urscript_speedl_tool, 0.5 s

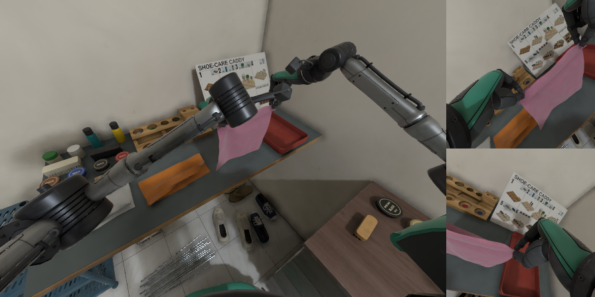R 169 282 523, -17 98 11, -42 -17 89, 0, tips 15 30 124, 18 43 123, 6 45 63, -10 43 56, -22 42 51. L 5 283 385, 2 96 27, 29 25 -92, 0, tips 16 -55 122, 15 -69 125, 6 -46 65, -10 -43 56, -22 -42 51. Base. Head -12 42. Camera 515, 1 70 72, 100 -1 0

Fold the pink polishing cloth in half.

speedl(in_tool([-0.004, 0.002, 0.010, 0.00, 0.00, 0.00]), a=5) # right
rq_move(255) # right
set_thumb([0.000, 0.000, 0.000]) # right
set_index([0.000, 0.000, 0.000]) # right
set_middle([0.000, 0.000, 0.000]) # right
set_ring([0.000, 0.000, 0.000]) # right
set_little([0.000, 0.000, 0.000]) # right
speedl(in_tool([-0.003, 0.009, 0.058, -0.02, 0.00, -0.03]), a=5) # left
rq_move(255) # left
set_thumb([0.000, 0.000, 0.000]) # left
set_index([0.000, 0.000, 0.000]) # left
set_middle([0.000, 0.000, 0.000]) # left
set_ring([0.000, 0.000, 0.000]) # left
set_little([0.000, 0.000, 0.000]) # left
set_base([0.000, 0.000, 0.000])
set_head([0.00, 0.00])
